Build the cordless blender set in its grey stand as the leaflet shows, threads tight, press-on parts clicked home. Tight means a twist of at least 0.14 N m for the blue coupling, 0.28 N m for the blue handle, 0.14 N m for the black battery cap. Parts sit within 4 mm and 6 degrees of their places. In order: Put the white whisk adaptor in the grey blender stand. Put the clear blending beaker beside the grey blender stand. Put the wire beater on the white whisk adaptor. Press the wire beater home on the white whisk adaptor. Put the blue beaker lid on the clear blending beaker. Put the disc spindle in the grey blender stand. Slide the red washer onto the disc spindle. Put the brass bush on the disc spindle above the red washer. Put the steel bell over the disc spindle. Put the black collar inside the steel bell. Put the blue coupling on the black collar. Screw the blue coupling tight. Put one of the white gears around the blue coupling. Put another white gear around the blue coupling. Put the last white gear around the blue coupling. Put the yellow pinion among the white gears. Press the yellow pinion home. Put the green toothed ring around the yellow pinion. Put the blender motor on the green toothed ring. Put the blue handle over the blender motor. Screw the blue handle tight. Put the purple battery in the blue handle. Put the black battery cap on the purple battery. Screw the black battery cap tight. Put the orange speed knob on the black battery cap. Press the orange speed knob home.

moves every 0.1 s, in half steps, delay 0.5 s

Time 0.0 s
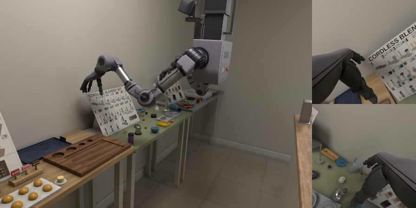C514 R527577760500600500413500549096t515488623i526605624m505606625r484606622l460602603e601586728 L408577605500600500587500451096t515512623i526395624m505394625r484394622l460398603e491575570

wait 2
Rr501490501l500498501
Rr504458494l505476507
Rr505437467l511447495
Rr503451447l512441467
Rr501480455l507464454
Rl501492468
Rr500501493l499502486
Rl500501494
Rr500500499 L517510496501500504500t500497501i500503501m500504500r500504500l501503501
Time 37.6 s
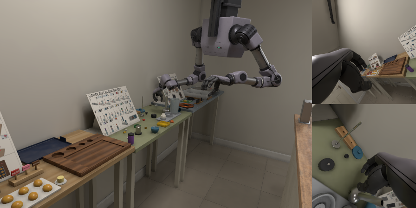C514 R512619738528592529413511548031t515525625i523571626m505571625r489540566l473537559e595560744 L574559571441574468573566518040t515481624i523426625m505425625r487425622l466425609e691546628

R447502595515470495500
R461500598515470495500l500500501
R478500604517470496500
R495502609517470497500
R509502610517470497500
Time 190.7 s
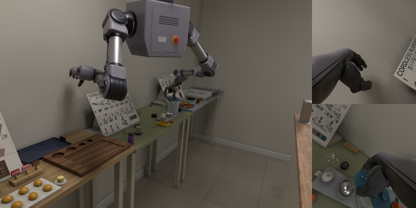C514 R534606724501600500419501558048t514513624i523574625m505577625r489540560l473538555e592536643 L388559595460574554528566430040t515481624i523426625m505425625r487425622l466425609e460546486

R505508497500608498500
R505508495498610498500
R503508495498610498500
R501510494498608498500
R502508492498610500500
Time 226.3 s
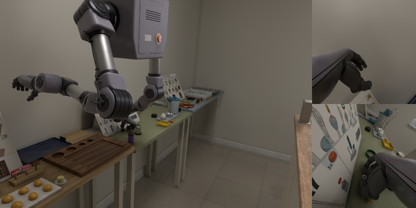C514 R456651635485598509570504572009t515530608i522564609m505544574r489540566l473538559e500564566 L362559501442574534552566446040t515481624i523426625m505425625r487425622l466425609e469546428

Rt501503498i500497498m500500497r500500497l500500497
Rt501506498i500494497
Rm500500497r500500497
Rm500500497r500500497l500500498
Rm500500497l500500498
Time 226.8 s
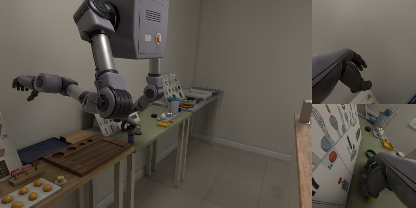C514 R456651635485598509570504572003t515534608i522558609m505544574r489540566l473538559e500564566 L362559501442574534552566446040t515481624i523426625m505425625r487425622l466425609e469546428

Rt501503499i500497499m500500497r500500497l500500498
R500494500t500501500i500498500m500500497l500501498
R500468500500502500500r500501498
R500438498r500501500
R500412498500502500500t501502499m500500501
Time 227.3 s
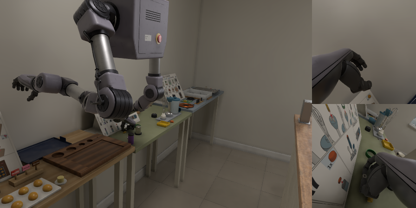C514 R456651635485598509570504572001t515534607i522557608m505544570r489540562l473538556e500564566 L362559501442574534552566446040t515481624i523426625m505425625r487425622l466425609e469546428

R500398498500504500500t501503499i500497498
R500394500500506500500m500501500
R499396504500506500500t501504499i500496498m500501498r500501499l500501499
R504400519500506500500t501505498m500500497r500501498
R509408543i500495498m500500497r500501498l500501498
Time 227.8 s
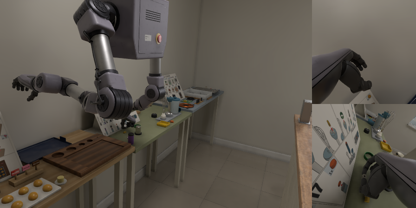C514 R456645635485598509570504571002t515534608i522557609m505544566r488541559l473539553e503564565 L362559501442574534552566446040t515481624i523426625m505425625r487425622l466425609e469546428

R516428571500504498500r500501498
R520452590500506498500t501505498i500494497
R522474601i500495498
R525486605500506500500t501503499i500497498
R525492605500506500500i500496498m500500501r500499501l500500501
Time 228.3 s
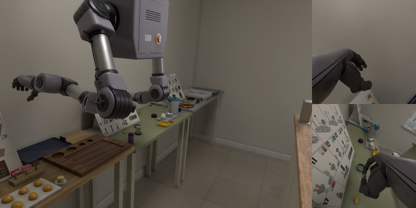C514 R456617636484598510573505568002t515534608i522557609m505545565r488542558l472539553e508563562 L361559501442574534552566446040t515481624i523426625m505425625r487425622l466425609e469546428

R524492607500506500500t501504499
R524492607i500495498
R525492605500504500500t501505498i500495497m500500499r500500499l500500499
R531494603500506498500t501506498i500494497
R538494598502506498500r500501499
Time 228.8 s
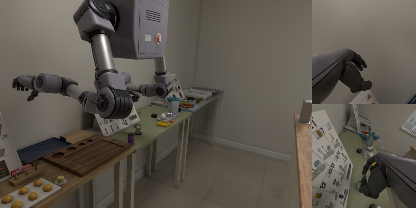C514 R461606659485598511576504565002t515534608i522557609m505545563r488543556l472540551e514560587 L362559501443574534552566446040t515481624i523426625m505425625r487425622l466425609e469546428

R555494587502504500500
R572494575502504500500
R588494560500504500500
R594494547500506500500
R600494538
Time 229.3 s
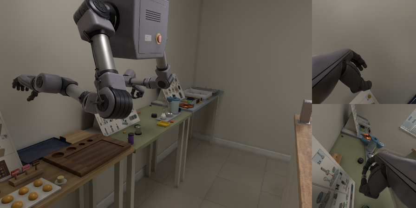C514 R468604687486598511579504561002t515534608i522556609m505545563r488542556l472540551e516552611 L362559501443574534552566446040t515481624i523426625m505425625r487425622l466425609e469546428

R604494532500504500500t501505498
R604494530500506500500i500495498
R602494530
R604494530500504500500i500494497
R602494530500506500500t502506498
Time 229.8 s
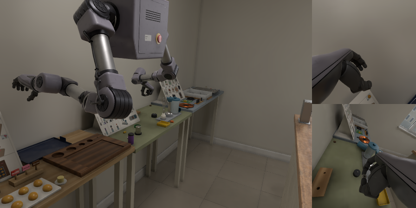C514 R488603706487598512582504557002t515534608i522557609m505545563r488543556l472540551e526539624 L362559501443574534552566446040t515481624i523426625m505425625r487425622l466425609e469546428

R598496529
R590498527500504500500
R571506521500504498500
R550512513
R523512505
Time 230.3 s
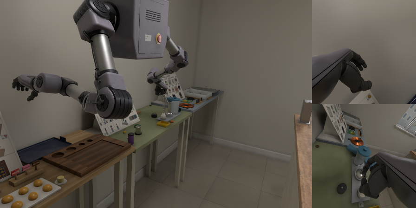C514 R516601714487598512584504554001t515534608i522557610m505545563r488543556l472540551e541519631 L362559501443574534552566446040t515481624i523426625m505425625r487425622l466425609e469546428

R506504501t501505498
Rt501503499i500496498
Rt501502499i500497498m500500502r500499502l500500502
Rm500500503r500498503l500499502
R500504500t501503499m500499503l500499502
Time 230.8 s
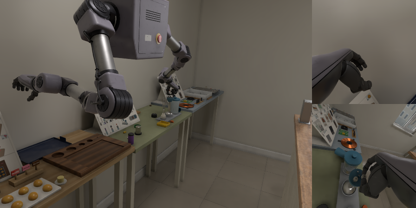C514 R537603721488598513586504551001t515534608i522557610m505545563r488543556l472540551e544514632 L362559501442574534552566446040t515481624i523426625m505425625r487425622l466425609e469546428

R500506500m500499502r500499502l500499502
R500508500
R500508500
R500506500
R500504500
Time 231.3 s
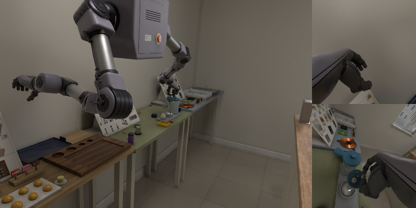C514 R538603721488598513586504551002t515534608i522556610m505544565r488542558l472540553e544514632 L362559501442574534552566446040t515481624i523426625m505425625r487425622l466425609e469546428

R500504500
R500504500
R500504500
R500506500
R500506500
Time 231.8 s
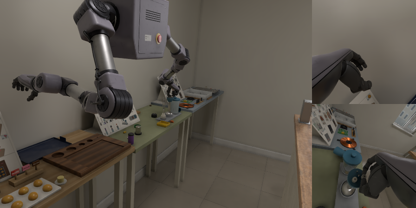C514 R538604721488598513586504551002t515534608i522556609m505543567r488541560l473539554e542517631 L362559501442574534552566446040t515481624i523426625m505425625r487425622l466425609e469546428

R500506500
R500506500
R500506500
hold
hold
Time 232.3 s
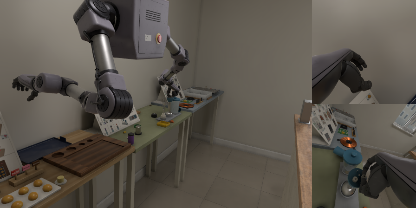C514 R538606721488598513586504551002t515534608i522557609m505543567r488541560l473539554e541520630 L362559501442574534552566446040t515481624i523426625m505425625r487425622l466425609e469546428

hold
Rt500502499i500498499
Rt500501500i500499500
Rt500499500i500501500
hold
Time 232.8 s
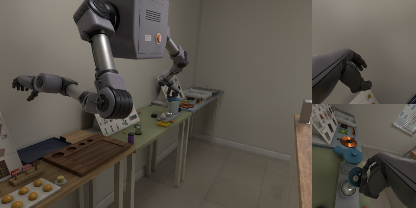C514 R538607721488598513586504551002t515534608i522557609m505543567r488541560l473539554e540521630 L362559501442574534552566446040t515481624i523426625m505425625r487425622l466425609e469546428

Rt500498500i500501500
Ri500502500
Rt500498500
Ri500502500
Rt501500500i500502500m500500504r500499503l500499502
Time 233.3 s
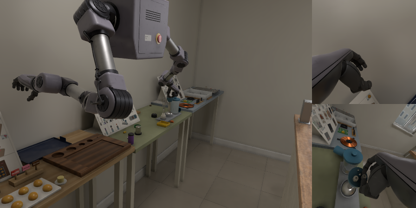C514 R538607721488598513586504551003t515533609i522558610m505543567r488541560l473539554e540521630 L362559501442574534552566446040t515481624i523426625m505425625r487425622l466425609e469546428

Rm500500505r500499504l500499503
R494486499500498500500t500501500
R483462494500494500500
R460454487500486500500t500497500i500503500m500500502r500500502l500500501
R427466476496474499500t500495500i500505500l500500502
R405482466495468497500m500500502r500500502
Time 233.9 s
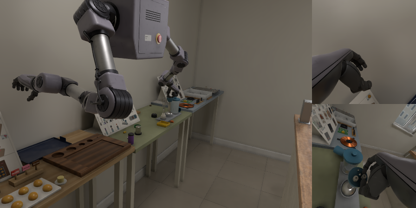C514 R538607721488598513586504551006t515531608i522560610m505543568r489541560l473538555e540521630 L362559501442574534552566446040t515481624i523426625m505425625r487425622l466425609e469546428

R399492464497466497500
R399498466497464497500i500501500
R401500467497464497500
R397500466498464498500
R401500467498464498500
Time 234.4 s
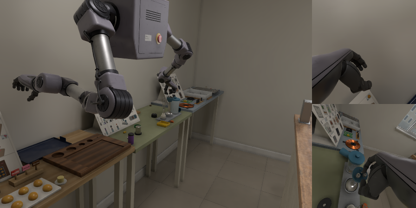C514 R529599718487599512580503560010t515529608i522564610m505543573r489540565l473538558e546507634 L362559501443574534552566446040t515481624i523426625m505425625r487425622l466425609e469546428

R402502459498464498500
R411502448498464498500
R424500433498464498500
R444500419500464498500
R461502404501464496500
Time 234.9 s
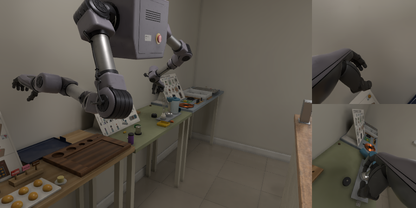C514 R500598708489599505555502584014t515526608i523566610m505543574r489540566l473538559e544516631 L362559501442574534552566446040t515481624i523426625m505425625r487425622l466425609e470546428

R475502397499464496500
R485502397498466498500
R491502396498466498500
R494502394498464498500
R494502392498464498500
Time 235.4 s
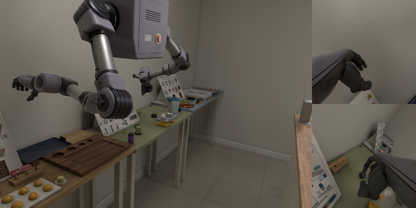C514 R481598693491600501527502596014t515526608i523566610m505543574r489540566l473538559e544524624 L361559501442574534552566446040t515481624i523426625m505425625r487425622l466425609e470546428

R496506395501464496500
R496514395501464496500
R495536409500466498500
R495564427500464498500
R495582454500466498500
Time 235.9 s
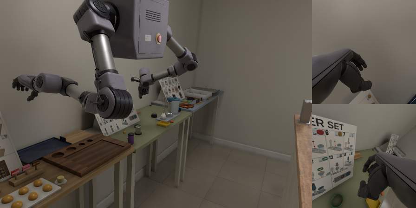C514 R476598665495600499495501600014t515526608i523566610m505543574r489540566l473538559e554523614 L362559501442574534552566446040t515481624i523426625m505425625r487425622l466425609e469546428

R498584479500470498500
R497570485500472500500
R492548470495472503500
R487536454493470505500
R485532448492468507500
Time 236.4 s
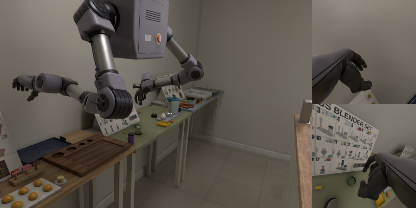C514 R475606640499600499463500593014t515526608i523566610m505543574r489540566l473538559e558535586 L362559501442574534552566446040t515481624i523426625m505425625r487425622l466425609e470546428

R481532445492468507500
R483532445491468504500
R483532445491468504500
R481532445491468504500
R481532447489468504500
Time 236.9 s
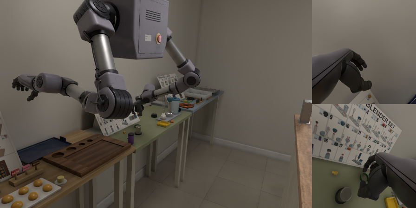C514 R473623630498600497437501577014t515526608i523566610m505543574r489540566l473538559e552542572 L362559501442574534552566446040t515481624i523426625m505425625r487425622l466425609e470546428

R481534447489466504500
R484534452491470502500
R488534463494480501500
R493526476496488501500
R496512489
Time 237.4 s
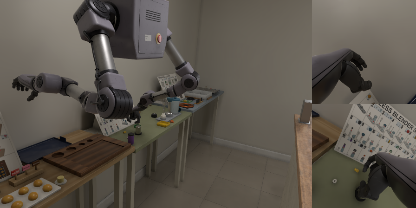C514 R468632615496599489417503555014t515526608i523566610m505543574r489540566l473538559e548546566 L362559501442574534552566446040t515481624i523426625m505425625r487425622l466425609e470546428

R500502498498498500500
hold
hold
R496516489
R494532480
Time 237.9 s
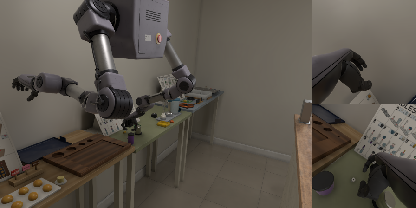C514 R464639605497598483408504538014t515526608i523566610m505543574r489540566l473538559e544549564 L361559501442574534552566446040t515481624i523426625m505425625r487425622l466425609e470546428

R492542478
R495542487
R497536493
R498528498
R500516500500500498500
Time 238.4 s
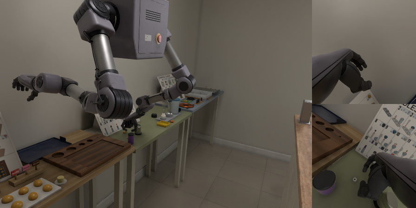C514 R464641604497598482407504537014t515526608i523566610m505543574r489540566l473538559e543550564 L362559501442574534552566446040t515481624i523426625m505425625r487425622l466425609e469546428

hold
hold
Rt500502500i500499500
Rt500506500i499496500
Rt500505500
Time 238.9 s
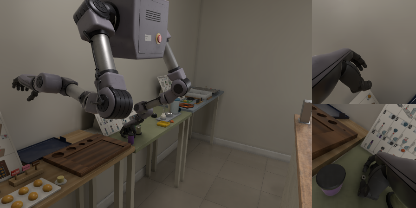C514 R463651601497598482407504537014t515526608i523566610m505543574r489540566l473538559e536553561 L362559501442574534552566446040t515481624i523426625m505425625r487425622l466425609e470546428

Ri499496501
Ri499496501
Rt500501500i499495500
Rt500502500i499495500
Rt500503500i500495500
Rt500500499i500499499
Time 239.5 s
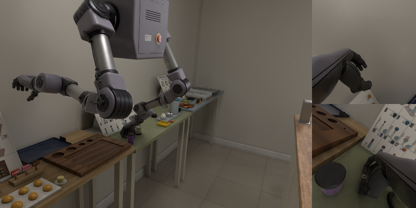C514 R463651601498598482407505537007t515531608i522563609m505543574r489540566l473538559e536553561 L362559501442574534552566446040t515481624i523426625m505425625r487425622l466425609e469546428

Rt501503498i500498498m500500499r500500499l500500499
Rt501505497i500496497m500500497r500500497l500500497
R500500500
Rt501505499i500495498m500500497r500500497l500500498
Rt501504499m500500497r500500497l500500498
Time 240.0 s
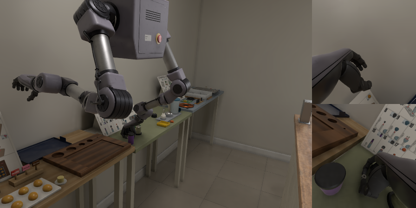C514 R463651601498598482407505537003t515533609i522557610m505543574r489540566l473538559e536553561 L362559501442574534552566446040t515481624i523426625m505425625r487425622l466425609e469546428

Rt501502500i500497499m500500497l500500498
Ri500498499m500500497r500501497l500501498
hold
R500498502t500502499r500501499
R498482520502506500500r500500501
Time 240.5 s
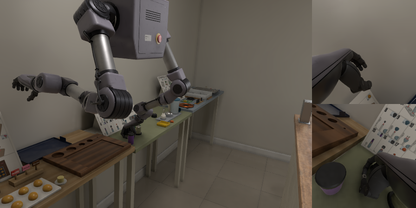C514 R463651601498598482407505537002t515534607i522556609m505543571r489540563l473538556e536553561 L362559501442574534552566446040t515481624i523426625m505425625r487425622l466425609e469546428

R498466540504514501500
R495458562506522499500
R494458578509530498500
R492460586511534498500i500497499m500500501
R491462588511534496500t501503499m500501500r500501499
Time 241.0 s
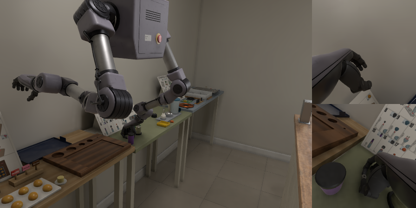C514 R463651602498598482408505538002t515533608i522556609m505543567r488541559l473539554e536553562 L362559501442574534552566446040t515481624i523426625m505425625r487425622l466425609e469546428

R491462588509534496500t501504499i500496498m500501499r500501498l500501499
R489462590509534496500t501505499m500501498r500501498
R491464588509534496500t501505498i500495497m500500497r500501498l500501498
R491464588509534494500r500501498
R493468580509530494500t501506498i499494497m500500498
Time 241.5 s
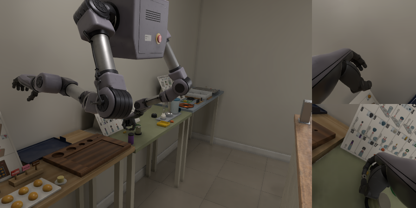C514 R462641618496599488417503556002t515533608i522556609m505543567r488541560l473539554e539552567 L362559501442574534552566446040t515481624i523426625m505425625r487425622l466425609e469546428

R491472570507526495500l500500499
R495482542505516497500
hold
Rt502505498
Rt502503499i500496498
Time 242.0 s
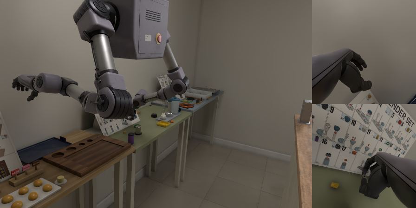C514 R460631642498600496439501579002t515534608i522556609m505544564r488543557l472540552e536553578 L362559501442574534552566446040t515481624i523426625m505425625r487425622l466425609e469546428

Rt501502499i500497498m500500502r500499502l500500502 B500499499
Rm500500503l500499502 B501493490
Rm500499503r500499503l500499502 B503482475
Rm500499502l500499502 B504470458
B505460444
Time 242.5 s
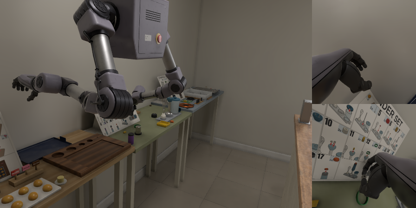C514 R459627651500600500449500586002t515534608i522556610m505545563r488543556l472540551e534554583 L362559501442574534552566446040t515481624i523426625m505425625r487425622l466425609e469546428

B505455436
B506452432
B505455436
R500500500 B505461445
B504470457
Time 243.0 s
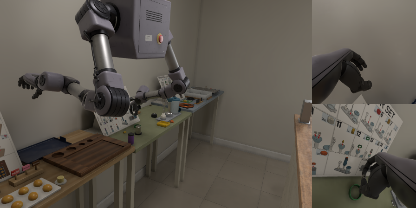C514 R470627658500600500454500589002t515533608i522556609m505544566r488542559l473539553e540554586 L363559515445574538549566442040t515481624i523426625m505425625r487425622l466425609e466546435

B502481473
B500494490
hold
hold
hold
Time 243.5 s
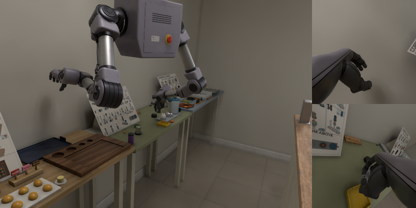C514 R513627678500600500476500597002t515533608i522556609m505544567r488542560l473539554e565554591 L376559563455574549534566433040t515481624i523426625m505425625r487425622l466425609e458546461

hold
hold
R500466500500492502500
R502430502499482504500
R503404503497476503500m500500501
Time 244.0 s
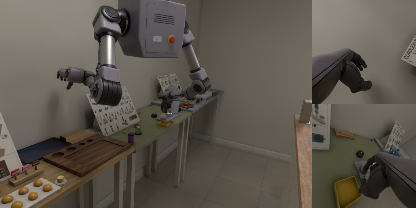C514 R522627679500600500481500598002t515533608i522556609m505544567r488542560l473539554e570554590 L380559571457574552531566431040t515481624i523426625m505425625r487425622l466425609e457546466

R502394502495472505500t501504499i500496498
R496392509495472505500i500495498m500501499r500500499l500501499
R496396520495472505500t501505498m500501498r500500498l500501498
R484416546495472505500t501506498i499494497m500500497r500501498
R474442574495470505500m500500497r500501498l500501498
